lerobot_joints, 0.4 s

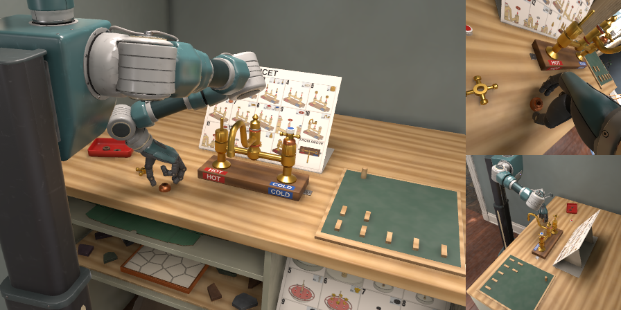R joints 75 20 -119 121 48 -105 164, 365 -53 891, 0 1 -100, 60 -80 -1, 46, tips 15 16 124, 24 77 125, 7 77 125, -10 40 66, -21 39 60. Torso joints 799. Base. Camera -636 -498 1512, 87 22 -45, 25 -97 2
{"j1.pos": 75.1, "j2.pos": 19.8, "j3.pos": -118.8, "j4.pos": 120.5, "j5.pos": 48.1, "j6.pos": -105.0, "j7.pos": 163.8, "grip.pos": 48, "thumb_x.pos": 15.4, "thumb_y.pos": 16.3, "thumb_z.pos": 124.3, "index_x.pos": 23.7, "index_y.pos": 77.0, "index_z.pos": 125.2, "middle_x.pos": 6.6, "middle_y.pos": 77.2, "middle_z.pos": 125.2, "ring_x.pos": -9.7, "ring_y.pos": 39.9, "ring_z.pos": 65.8, "little_x.pos": -21.4, "little_y.pos": 38.7, "little_z.pos": 59.7, "t1.pos": 799.2, "forward.pos": 0.0, "left.pos": 0.0, "turn_left.pos": 0.0}

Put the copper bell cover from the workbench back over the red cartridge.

{"j1.pos": 74.3, "j2.pos": 19.7, "j3.pos": -119.4, "j4.pos": 119.6, "j5.pos": 47.1, "j6.pos": -104.4, "j7.pos": 163.8, "grip.pos": 48, "thumb_x.pos": 15.3, "thumb_y.pos": 16.4, "thumb_z.pos": 124.3, "index_x.pos": 23.6, "index_y.pos": 77.4, "index_z.pos": 125.2, "middle_x.pos": 6.6, "middle_y.pos": 77.6, "middle_z.pos": 125.2, "ring_x.pos": -9.8, "ring_y.pos": 40.5, "ring_z.pos": 65.3, "little_x.pos": -21.2, "little_y.pos": 38.6, "little_z.pos": 59.7, "t1.pos": 799.1, "forward.pos": 0.0, "left.pos": 0.0, "turn_left.pos": 0.0}
